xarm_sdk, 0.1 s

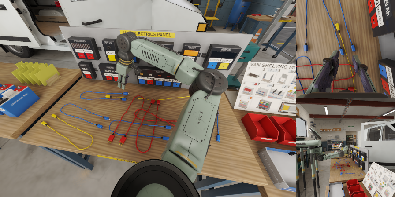R 722 230 130, 5 25 -97, 98 -22 0, 36. Base. Head 8 46. Camera 236 12 531, 69 10 -72, 15 -99 0
arm.set_servo_cartesian([722.3, 230.1, 130.3, -179.7, -14.6, 77.2])
arm.set_gripper_position(258)
base.move(0.0, 0.0, 0.0)
head.move(8.4, 46.0)

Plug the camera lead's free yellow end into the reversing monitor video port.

arm.set_servo_cartesian([718.6, 289.2, 127.3, -180.2, -14.8, 84.8])
base.move(0.1, 0.0, 0.0)
